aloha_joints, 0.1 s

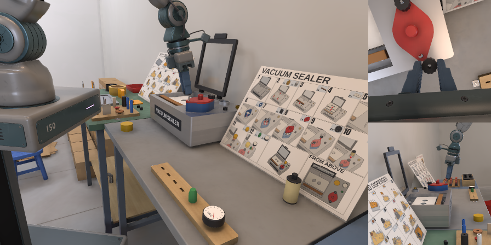R joints -10 22 16 123 -15 23 14, 480 184 189, 20 9 -97, 39 -92 0, 24. Torso joints 499. Camera 559 -583 337, -10 94 -32, 99 12 3
[-0.175, 0.388, 0.276, 2.146, -0.262, 0.407, 0.247, 0.21, 0.499]

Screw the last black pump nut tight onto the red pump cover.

[-0.225, 0.416, 0.260, 2.115, -0.282, 0.409, 0.282, 0.00, 0.499]
